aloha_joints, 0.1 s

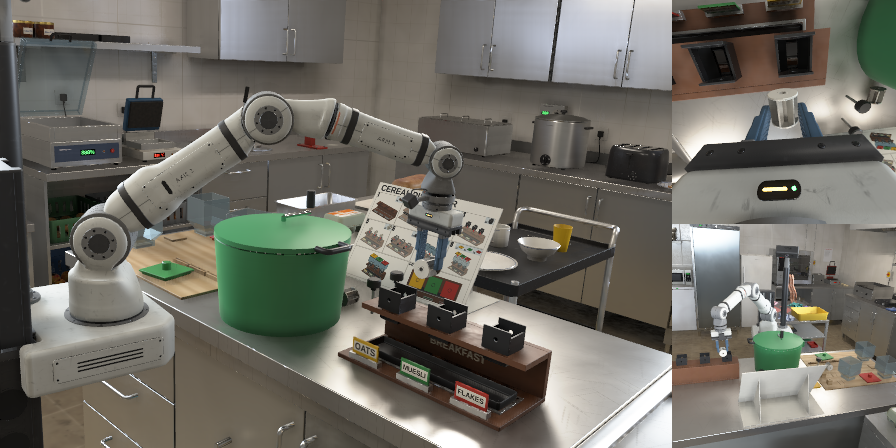R joints 30 47 60 3 75 -39, 650 -325 211, -1 6 -100, -14 99 6, 39. Torso joints 589. Base. Camera -387 -1312 641, 60 76 -25, 79 -61 5
[0.520, 0.814, 1.054, 0.051, 1.309, -0.676, 0.35, 0.589, 0.000, 0.000, 0.000]

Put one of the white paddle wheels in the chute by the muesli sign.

[0.583, 0.823, 1.031, 0.027, 1.311, -0.732, 0.01, 0.589, 0.000, 0.000, 0.000]
